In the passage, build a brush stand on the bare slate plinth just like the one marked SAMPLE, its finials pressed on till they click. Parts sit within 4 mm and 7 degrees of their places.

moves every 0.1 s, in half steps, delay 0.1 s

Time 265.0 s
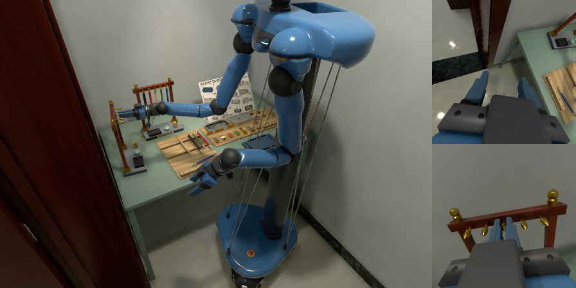C538 R371681545407497464464500593018e505676559 L476699431434575508500489599062e582679463

hold
R502500500
R513500505
R523500510
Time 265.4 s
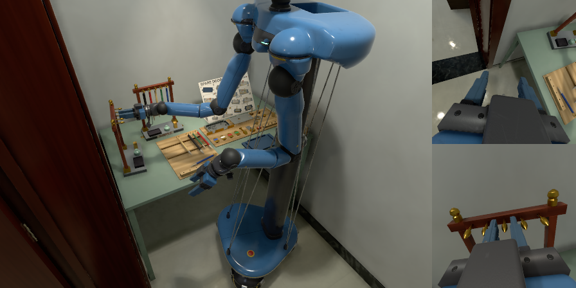C538 R372681545407497464464500593026e506677559 L476699431434575508500489599062e582679463

R536498512
R544504519500502498500
R551530539495506489500
R552556553488510479500
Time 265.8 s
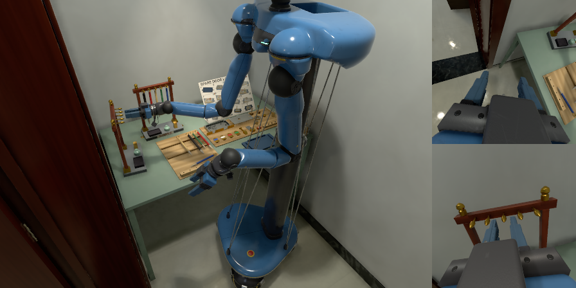C538 R381684551406500466466503594026e515679559 L476699431434575508500489599062e582679463

R552566557485514473500
R552566555485516471500
R556562550487516473500
R559556544487516473500
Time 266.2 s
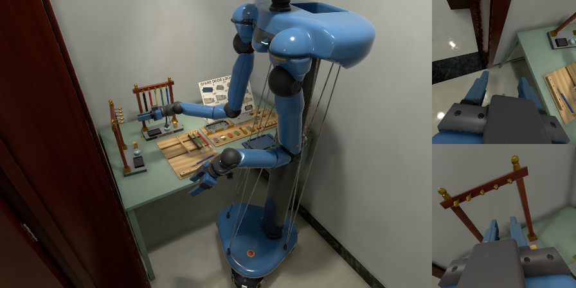C538 R393698563404517476479519596026e527681559 L476699431434575508500489599062e582679463

R560550538489518471500
R558544532491518471500
R551538529493516471500
R547534523495516468500
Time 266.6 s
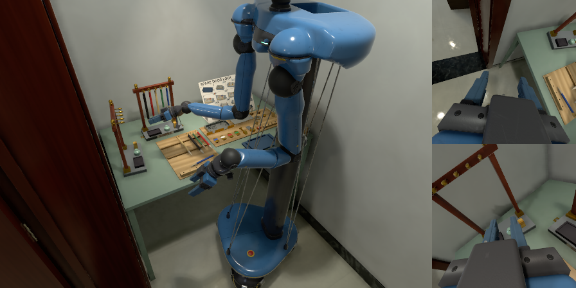C538 R406708570408536486497529596026e537682556 L476698431434575508500489599062e582679463

R541536522494516466500
R537536522495516468500
R535536522495516468500
R532536521495516468500
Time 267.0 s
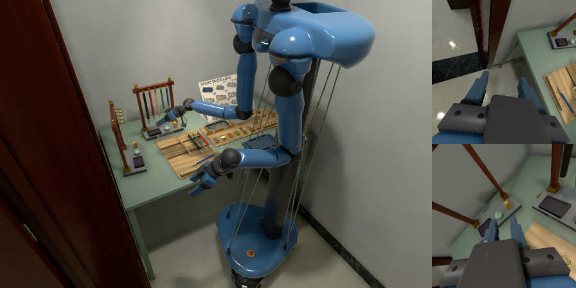C538 R415716575418557494516531594026e539682556 L476699431434575508500489599062e582679463

R533538523493516469500
R535538522493516469500
R539536522493518471500
R541534522493518471500
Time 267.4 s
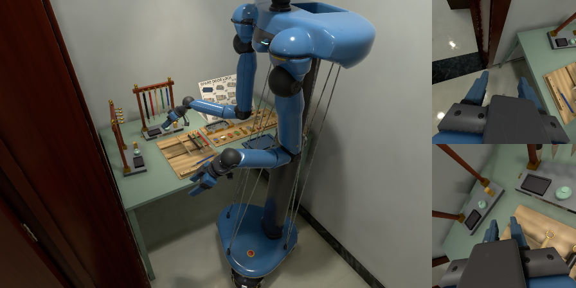C538 R421724579431573500532531589026e538682556 L476699431434575508500489599062e582679463

R543534522491518471500
R543532522491518471500
R544530519493520471500
R546528519493520471500
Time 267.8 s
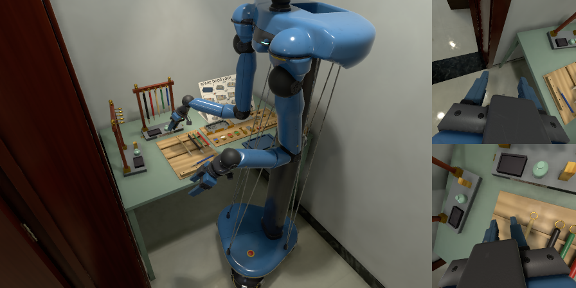C538 R431731584449586503551527581026e537682556 L476699431434575508500489599062e582679463

R548526519493520473500
R550524517493520473500
R552522514493522473500
R552520514493522473500
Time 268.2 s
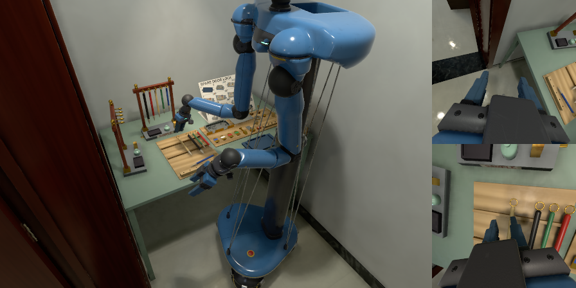C538 R443737588472596504570518569026e535682557 L476699431434575508500489599062e582679463

R554518512493522473500
R554516512493522473500
R553514510493522473500
R551516508493520475500
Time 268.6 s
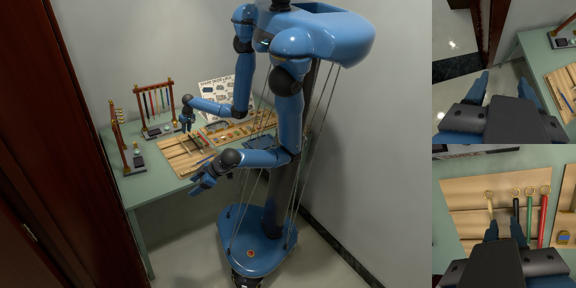C538 R454741591490599502582507557026e533682558 L476699431434575508500489599062e582679463

R533520504496512484500
R510520501
R502512498500500498500
R500504500
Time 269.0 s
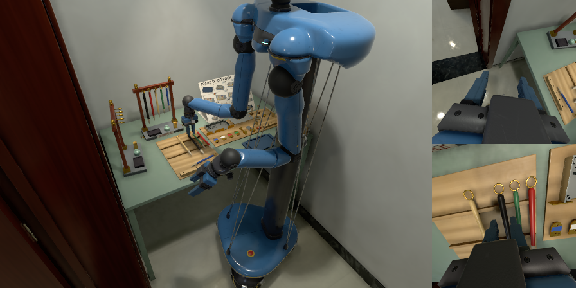C538 R459745591500600500586500550026e532682558 L476699431434575508500489599062e582679463

hold
hold
R500514500
R502530500
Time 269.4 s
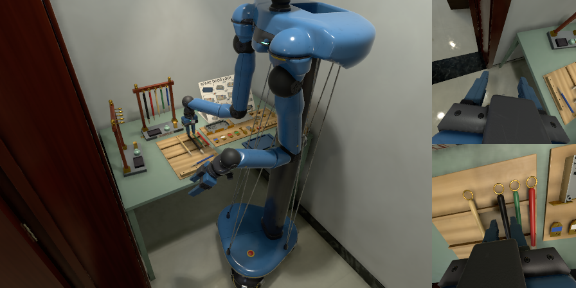C538 R459746592500600500586500550026e532682558 L476699431434575508500489599062e582679463

R502538500
R500540500
R500534500
R500526498
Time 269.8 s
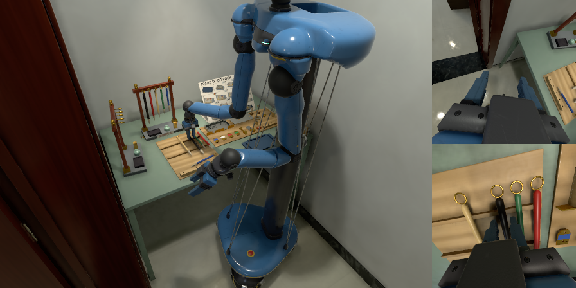C538 R460755591500600500586500550026e531682559 L476699431434575508500489599062e582679463

R500514500
R500504500
hold
hold
R500500500500500500474
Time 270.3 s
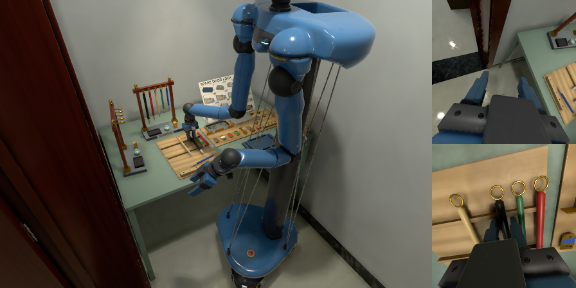C538 R460757591500600500586500550026e531682559 L476699431434575508500489599062e582679463

hold
hold
hold
hold
hold
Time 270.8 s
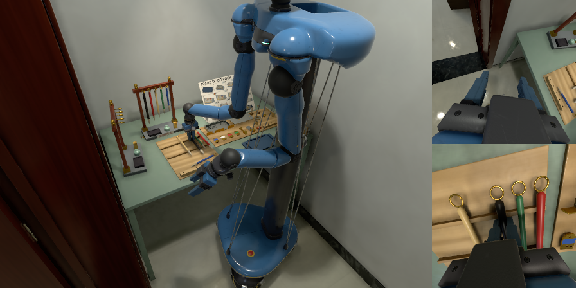C538 R460757591500600500586500550014e531682559 L476699431434575508500489599062e582679463

R500494500
R500488500
R502476500
R502460500
R485454496499496508500
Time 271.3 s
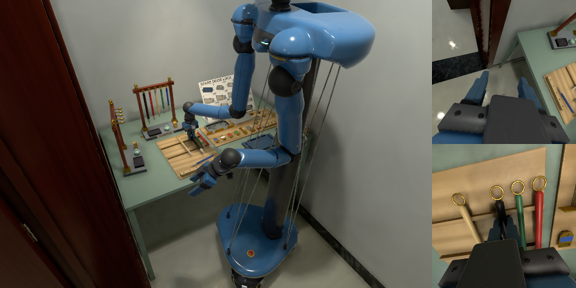C538 R460753591500600500586500550014e532682558 L476699431434575508500489599062e582679463

R457460491498490520500
R440464484497484528500
R438464481498482532500
R440464480499482532500
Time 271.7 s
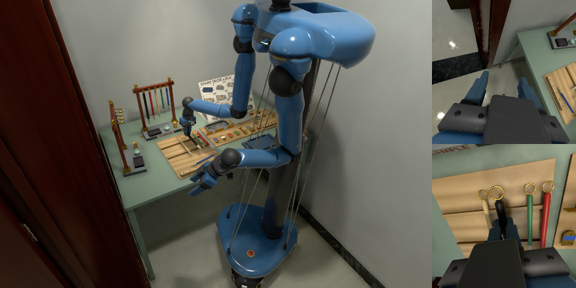C538 R452745589487599499582512556014e532682558 L476699431434575508500489599062e582679463

R441464478499480532500
R445462476499480532500
R449462473499480532500
R451460473499480532500
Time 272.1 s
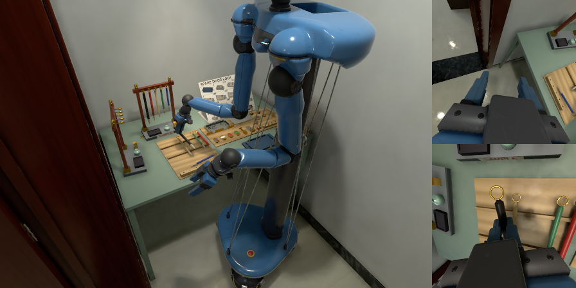C538 R437736584461592494565532569014e534682557 L476699431434575508500489599062e582679463

R455458473501480532500
R457458473501480532500
R459460470501478530500
R462460468503478530500
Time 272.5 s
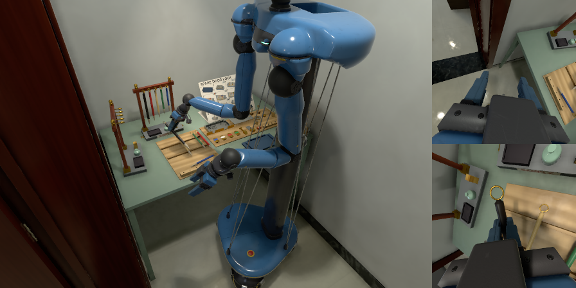C538 R427727578442580487544545578014e536682557 L476699431434575508500489599062e582679463

R464458468505480532500
R468460467505480532500
R470462467505480532500
R472464465505480532500
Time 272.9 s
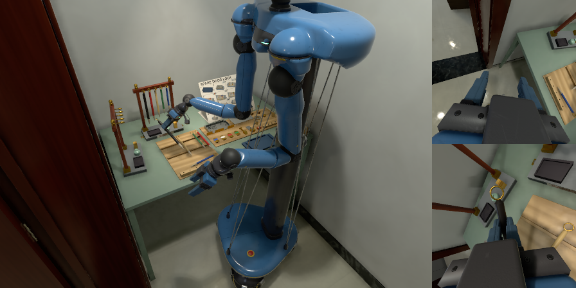C538 R419718570427565479520549585014e538682556 L476699431434575508500489599062e582679463

R476468464507480529500
R478472464507480529500
R478474462509480531500
R478476460509482531500
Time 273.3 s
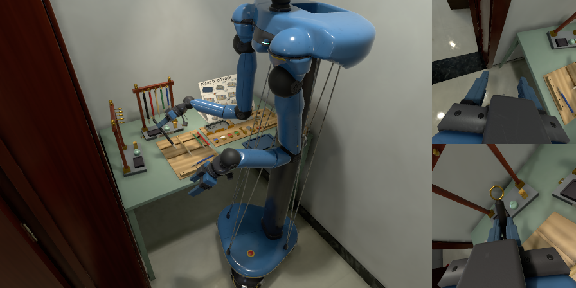C538 R414711562418549471495546589014e538682556 L476699431434575508500489599062e582679463

R478480460509484531500
R475482458512486533500
R473484457514486533500
R471486455514488533500
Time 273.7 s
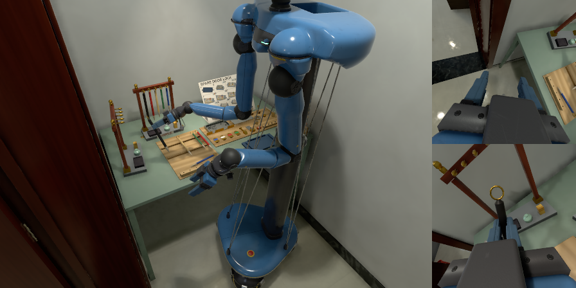C538 R408707553412530464475534591014e537682556 L476699431434575508500489599062e582679463

R467484451514492533500
R460478450514496535500
R456472446516498534500
R446468444517502530500
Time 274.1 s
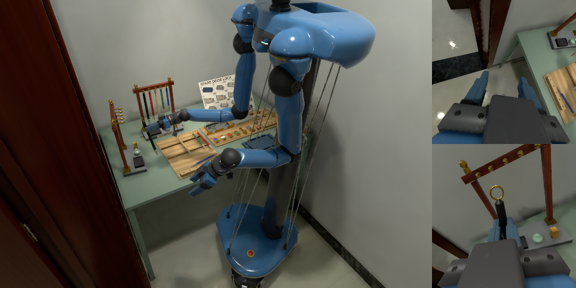C538 R400703542408511462464516592014e531682557 L476699431434575508500489599062e582679463

R433466441517504524500
R434474451512504517500
R448488469
R470496485502500502500
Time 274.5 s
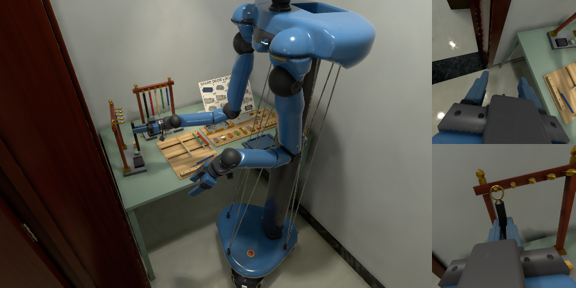C538 R386697531406500465465501594014e518680556 L476699431434575508500489599062e582679463

R488498497
hold
hold
R502498500
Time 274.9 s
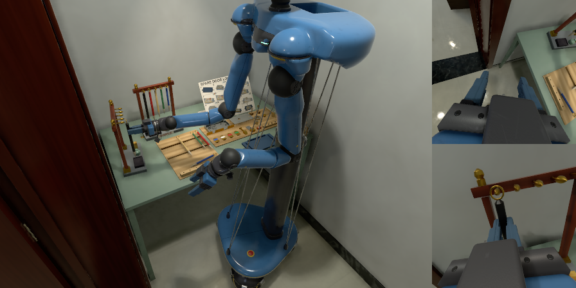C538 R383697530406500465465500594014e516680555 L476699431434575508500489599062e582679463

hold
R500500498
R498502496498498504500
R494504497499498508500
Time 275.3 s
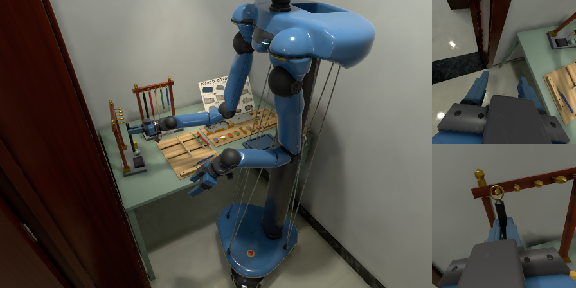C538 R384697530406500465465500594014e517680555 L476699431434575508500489599062e582679463

R488502497499500506500
R481500494
R475498489
R472500487
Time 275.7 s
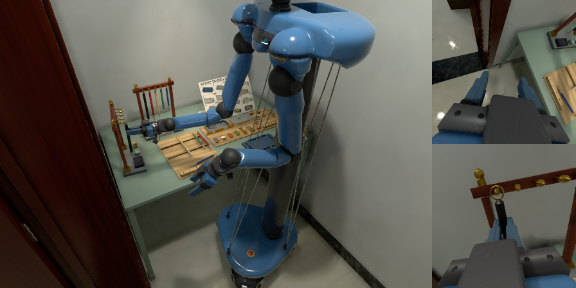C538 R380697528407496464464500593014e511678555 L476698431434575508500489599062e582679463

R470500487
R473502489
R481502494
R492504499
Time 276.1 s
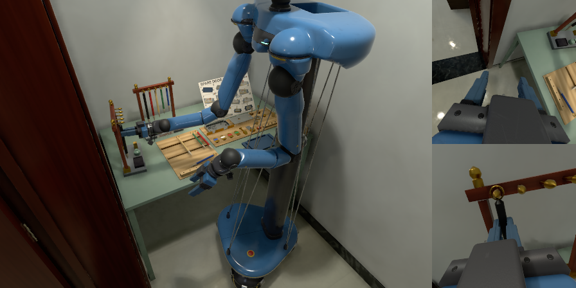C538 R374697526407496464464500593014e504676554 L476699431434575508500489599062e582679463

R498506500
R500504500
hold
hold
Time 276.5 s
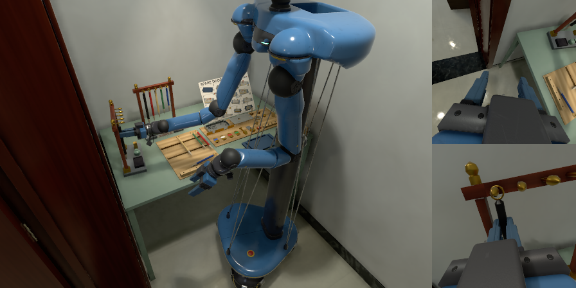C538 R373698526407496464464500593014e504676554 L476699431434575508500489599062e582679463

hold
R500500500500500500516
hold
hold
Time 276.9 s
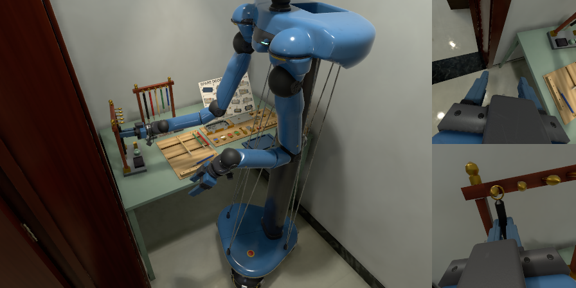C538 R373698526407496464464500593014e504676554 L476699431434575508500489599062e582679463

hold
hold
hold
R506500501
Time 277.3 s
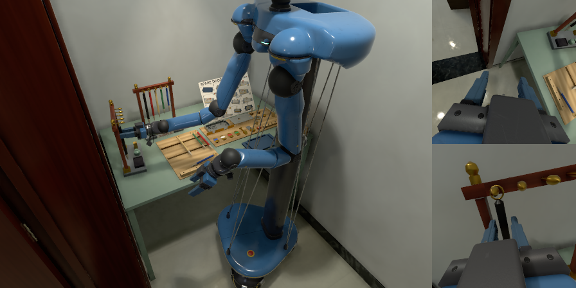C538 R373699526407496464464500593030e504676554 L476699431434575508500489599062e582679463

R519500506
R532500513
R542500516
R552508531496502496500
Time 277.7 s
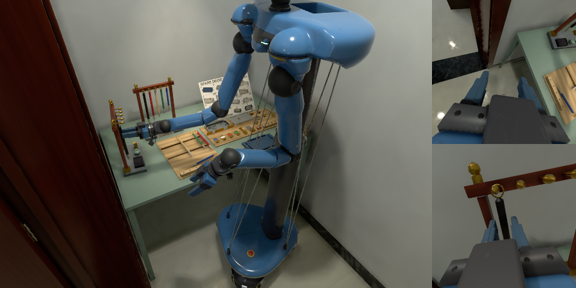C538 R378699528407496464464500593030e511678555 L476699431434575508500489599062e582679463

R562524554489502489500
R564536569484504482500
R558544574481508474500
R550546575483510470500
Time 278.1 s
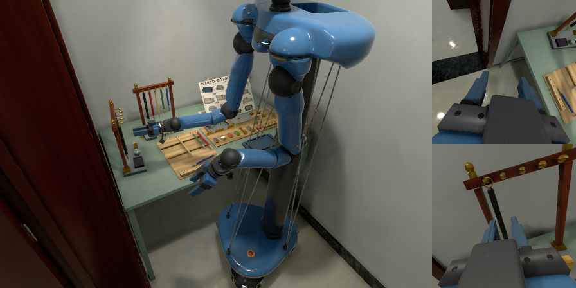C538 R391705540406503467467512594030e525681557 L476699431434575508500489599062e582679463

R546546573485512469500
R544544570487514469500
R541542566491516469500
R537538564494516466500
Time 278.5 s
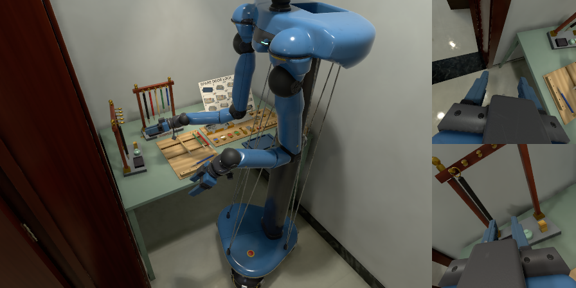C538 R402715556406522474481528594030e534682557 L476699431434575508500489599062e582679463

R535538561494514466500
R534538557496514466500
R536540552496514464500
R536538552496514464500
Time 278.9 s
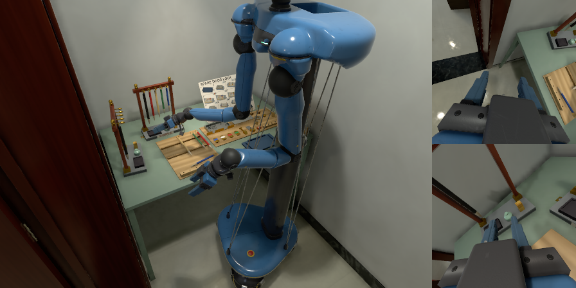C538 R410723569412545483499534594030e537682556 L476699431434575508500489599062e582679463

R538536550496514466500
R541536548496514466500
R545534545496516466500
R547530545496516466500
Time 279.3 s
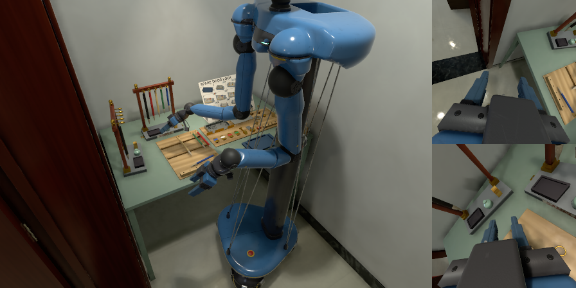C538 R418731578424564489516535592030e536682556 L476699431434575508500489599062e582679463

R551528545495518468500
R553524543495518468500
R555524540495520468500
R556520538495520470500
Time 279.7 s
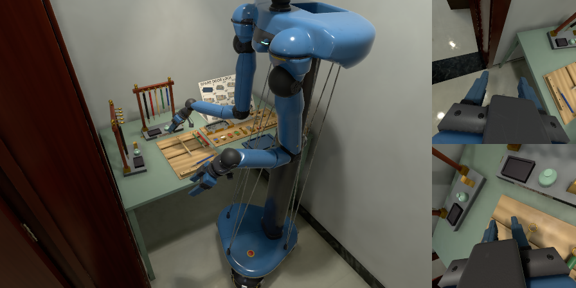C538 R430737590443582496539532587030e535682557 L476699431434575508500489599062e582679463

R560518536495520470500
R562514535495522470500
R562510533497522470500
R562508529497522470500
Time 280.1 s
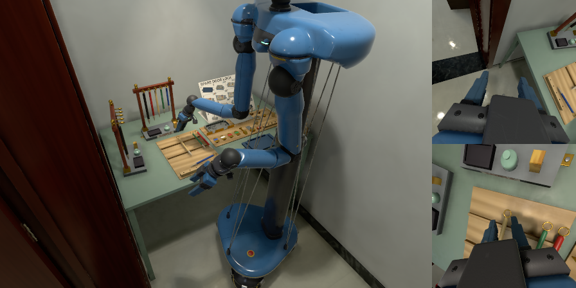C538 R444741598462593500559524577030e535682557 L476699431434575508500489599062e582679463

R563506527495524472500
R565504525495524472500
R567502521495524472500
R566500519495524472500
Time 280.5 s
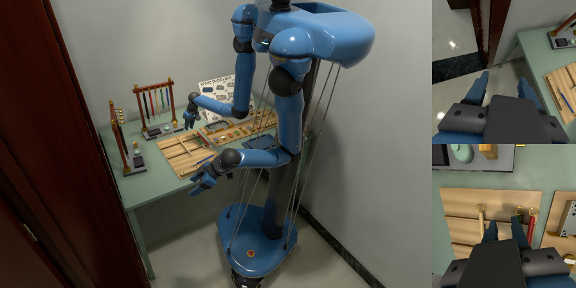C538 R458742604483599502576512564030e534682558 L476699431434575508500489599062e582679463

R566500517495524474500
R549504511496518480500
R523516504497508490500
R504516502
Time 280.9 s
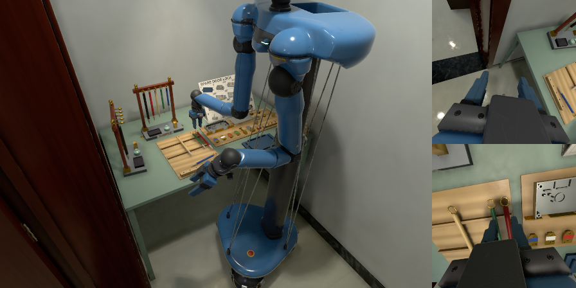C538 R470743607498600500586501551030e534682558 L476699431434575508500489599062e582679463

R498508500
hold
hold
hold
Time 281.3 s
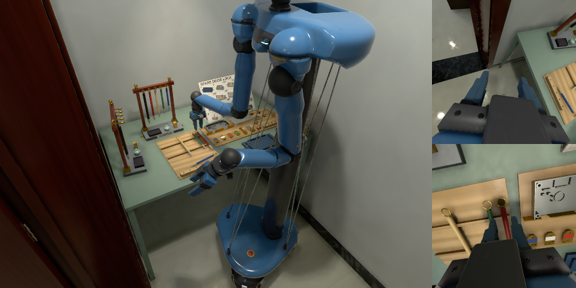C538 R471745607500600500586500551030e534682558 L476699431434575508500489599062e582679463

R500514500
R502532500
R502540500
R500540500502500500500
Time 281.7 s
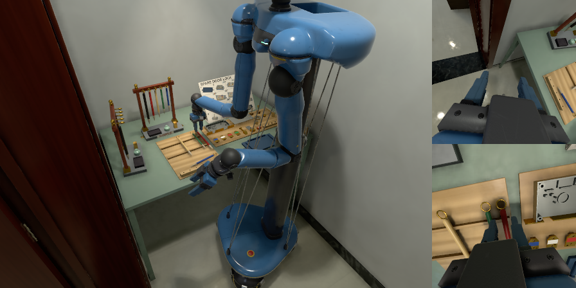C538 R471751607500600500586500551030e534682558 L476699431434575508500489599062e582679463

R500534500
R500526498500500500500
R500514498
hold
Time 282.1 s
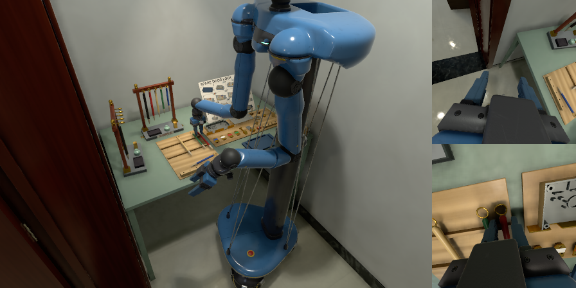C538 R471757607500600500586500551030e533682559 L476699431434575508500489599062e582679463

hold
R502500500500500500470
hold
R500500500
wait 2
